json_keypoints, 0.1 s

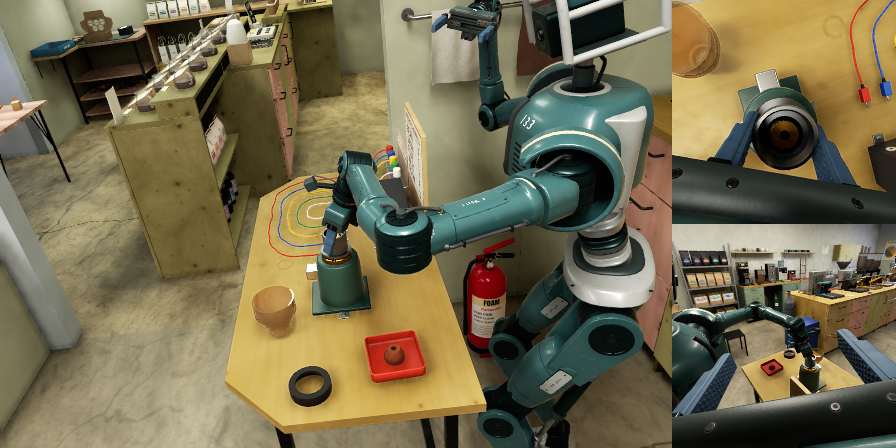R 306 -244 521, 19 98 -7, 96 -18 21, 110. L 517 181 163, 36 -3 -93, -9 -100 0, 55. Base. Camera 87 1086 798, 36 -78 -51, -93 -35 -12
{"right": {"points": [282.7, -361.3, 529.0, 243.4, -232.4, 507.0, 368.5, -255.3, 534.2]}, "left": {"points": [473.0, 185.2, 274.7, 513.2, 143.8, 163.0, 520.2, 218.5, 163.0]}, "base": [0.0, 0.0, 0.000]}

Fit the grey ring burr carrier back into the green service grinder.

{"right": {"points": [282.5, -361.3, 529.0, 243.2, -232.5, 507.0, 368.3, -255.3, 534.2]}, "left": {"points": [472.9, 185.2, 269.6, 513.6, 148.3, 157.9, 519.8, 214.1, 158.0]}, "base": [-0.2, -0.1, 0.000]}
